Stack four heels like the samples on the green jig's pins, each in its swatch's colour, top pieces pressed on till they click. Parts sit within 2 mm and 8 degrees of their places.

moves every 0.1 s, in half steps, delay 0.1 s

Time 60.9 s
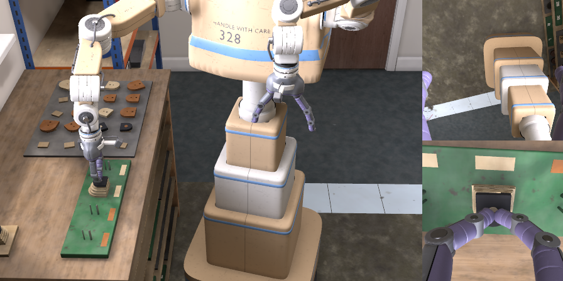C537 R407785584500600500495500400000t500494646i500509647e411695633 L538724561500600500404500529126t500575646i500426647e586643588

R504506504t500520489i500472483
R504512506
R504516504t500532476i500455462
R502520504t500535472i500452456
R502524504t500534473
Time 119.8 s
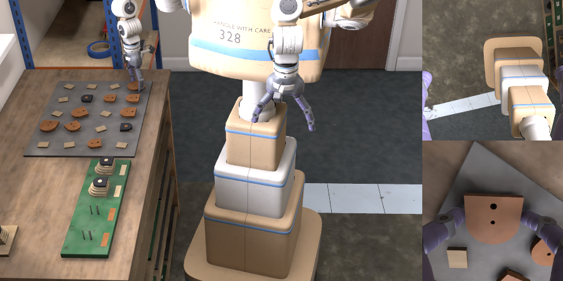C537 R419798730500600500545500411057t500463646i500537647e427675750 L538724561500600500404500529126t500575646i500426647e585644588

Rt500501500i500498500
R500494500t500503500i500493499
R500482502t500505500i500491499
R502464498t500506499e491462485
R501442486i500491499e478436468
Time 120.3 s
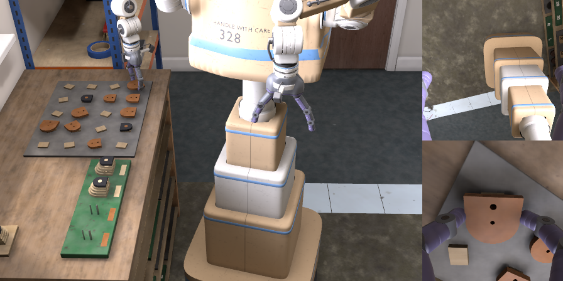C537 R419796730500600500545500411054t500464646i500535647e427674750 L537724561500600500404500529126t500575646i500426647e585644588

R493430464500502500500t500507499e464426451
R483448427500506500500t500506499e446456444
R476472393500508500500
R471490376498510500500
R471496378498510500500
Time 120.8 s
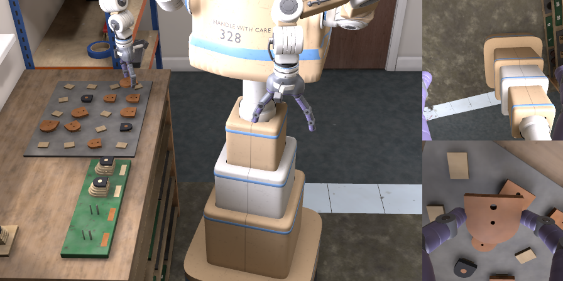C537 R415784712500600501542500409054t500465646i500535647e415662737 L538724561500600500404500529126t500575646i500426647e585644588

R471498374500510500500
R471498374500510500500
R468498372498512502500e445570434
R469496374498512502500
R469496374500510502500
